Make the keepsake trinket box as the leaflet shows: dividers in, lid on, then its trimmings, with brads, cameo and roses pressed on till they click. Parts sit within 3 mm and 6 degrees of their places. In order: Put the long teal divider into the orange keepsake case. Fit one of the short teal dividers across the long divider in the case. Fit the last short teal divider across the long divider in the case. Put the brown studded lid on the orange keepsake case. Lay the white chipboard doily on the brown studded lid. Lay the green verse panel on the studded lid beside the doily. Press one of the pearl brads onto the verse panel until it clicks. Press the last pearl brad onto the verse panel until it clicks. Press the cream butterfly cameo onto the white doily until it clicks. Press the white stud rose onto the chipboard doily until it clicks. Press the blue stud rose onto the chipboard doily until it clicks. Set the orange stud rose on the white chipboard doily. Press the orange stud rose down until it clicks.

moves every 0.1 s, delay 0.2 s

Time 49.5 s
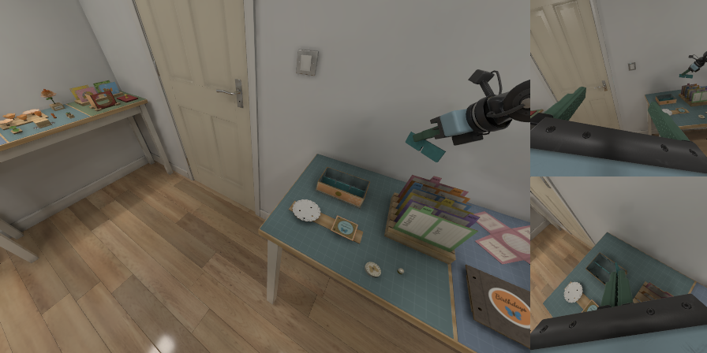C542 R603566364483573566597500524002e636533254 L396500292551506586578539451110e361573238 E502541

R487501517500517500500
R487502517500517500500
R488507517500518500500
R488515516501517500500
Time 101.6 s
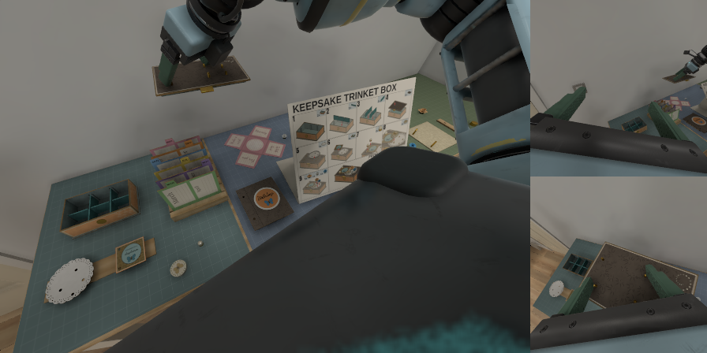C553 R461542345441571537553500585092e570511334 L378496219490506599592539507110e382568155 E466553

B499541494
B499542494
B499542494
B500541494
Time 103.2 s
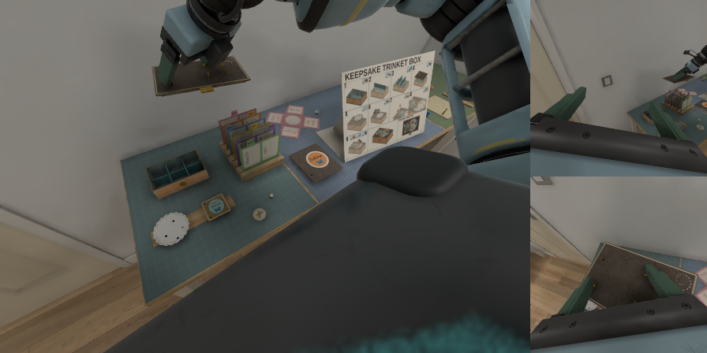C553 R461542345441571537553500585092e570511334 L378496219490506599592539507110e382568155 E466553

B499535494
B500534494
B500534495
B500533495
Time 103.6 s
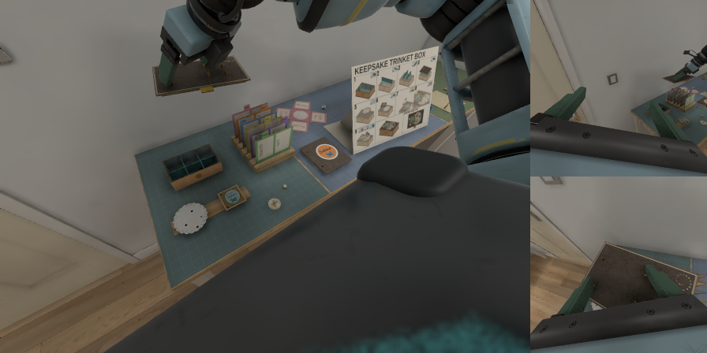C553 R461542345441571537553500585092e570511333 L378496219490506599592539507110e382568155 E466553

B499532495
B499532495
B499531496
B500530496
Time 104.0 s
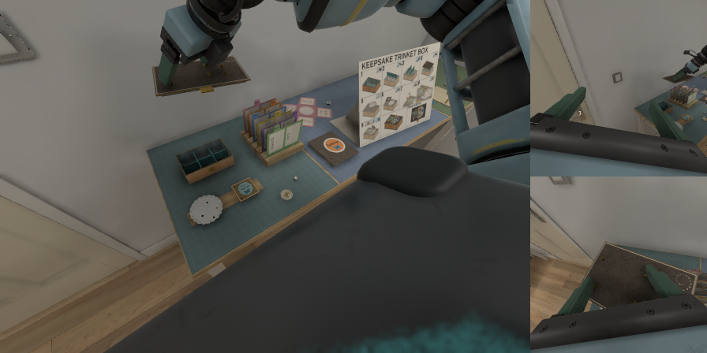C553 R461542345441571537553500585092e570511333 L378496219490506599592539507110e382568155 E466553

B500528496
R500500501 B500527495
B500527495
B500526496
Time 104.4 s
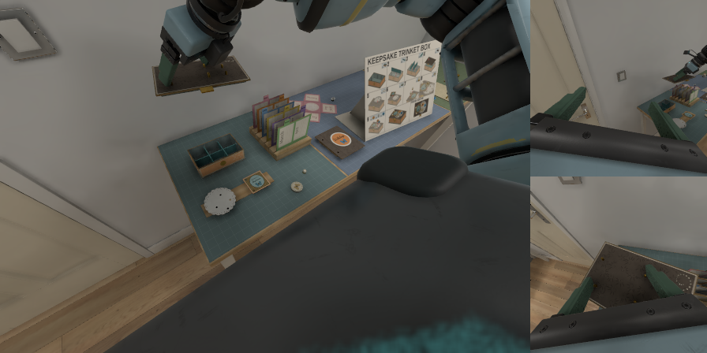C553 R461542345441571537553500585092e570511334 L378496219490506599592539507110e382568155 E466553

B499524497
B499523497
B500522496
B500521496
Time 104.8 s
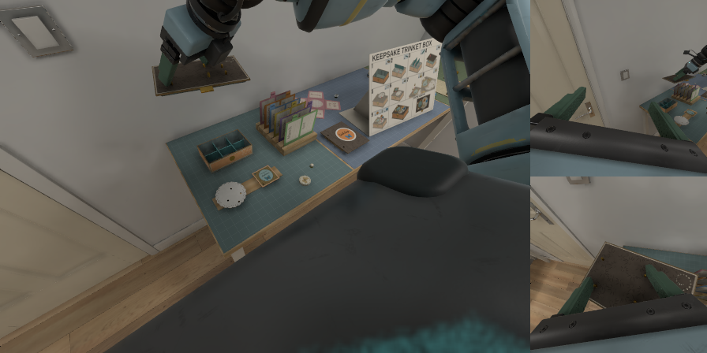C553 R461542345441571537553500585092e570511334 L378496219490506599592539507110e382568155 E466553

B500520497
B500519498
B500518498
B499516497
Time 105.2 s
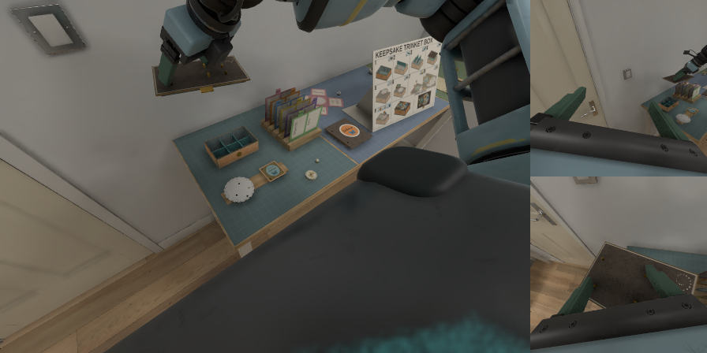C553 R461542345441571537553500585092e570511333 L378496219490506599592539507110e382568155 E466553

B499515497
B500514498
B500512498
B500511498
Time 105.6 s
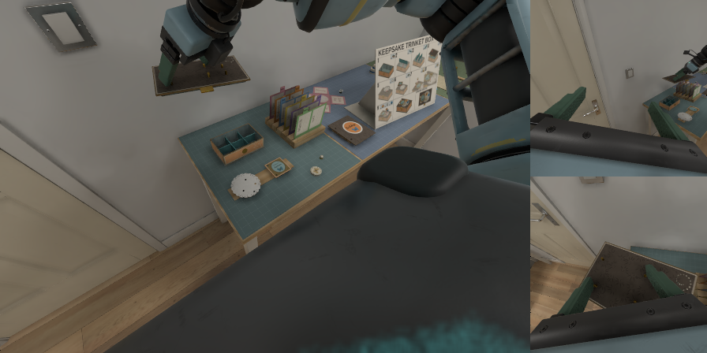C553 R461542345441571537553500585092e570511333 L378496219490506599592539507110e382568155 E466553

B500510499
B500509499
B500507499
B500506499
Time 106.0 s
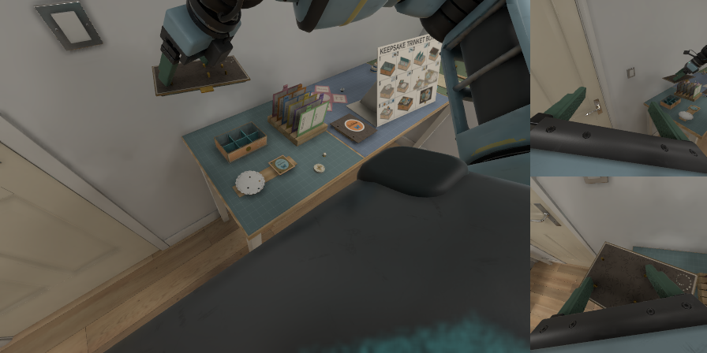C553 R461542345441571537553500585092e570511333 L378496219490506599592539507110e382568155 E466553

B500504499
B500503499
hold
hold
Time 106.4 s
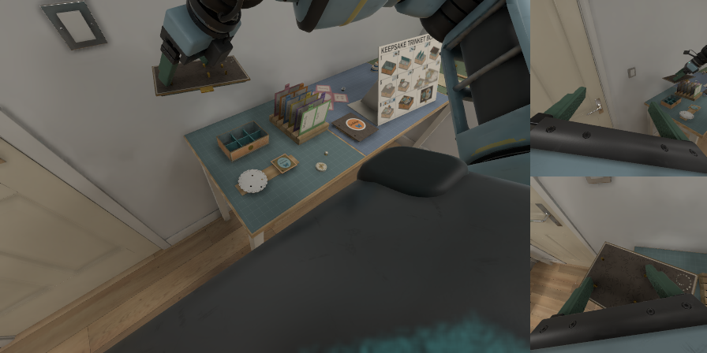C553 R461542345441571537553500585092e570511334 L378496219490506599592539507110e382568155 E466553

hold
R505502513500502500500
R510504527499505499500
R514506538499506499500
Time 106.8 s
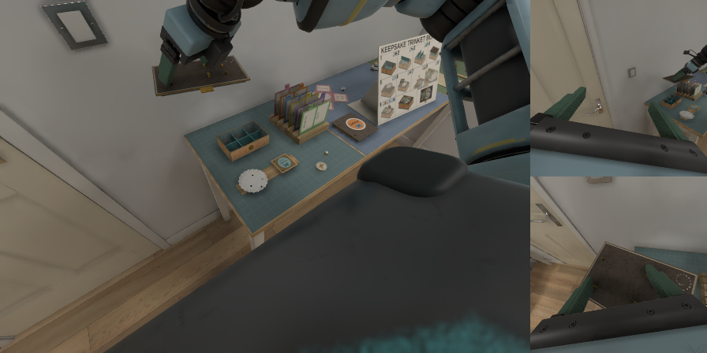C553 R461542345441571537553500585092e570511333 L378496219490506599592539507110e382568155 E466553

R515507544500505499500
R516510548500501499500
R514512549500497500500e510513502
R512516547501492501500
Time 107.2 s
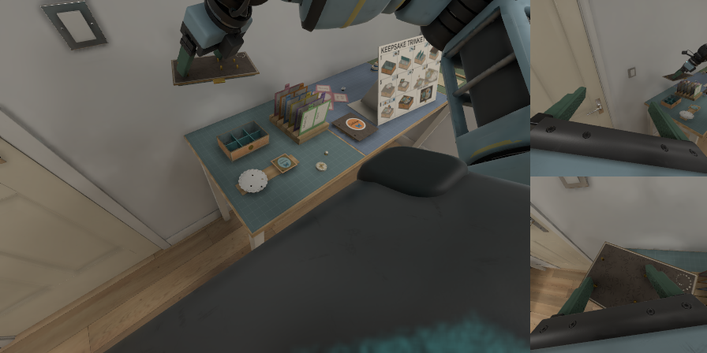C553 R466545360444573541559500581092e573515334 L378496219490506599592539507110e382568155 E466553

R510521543501489501500
R509529536501489501500
R508536528501490501500
R508543520501493500500
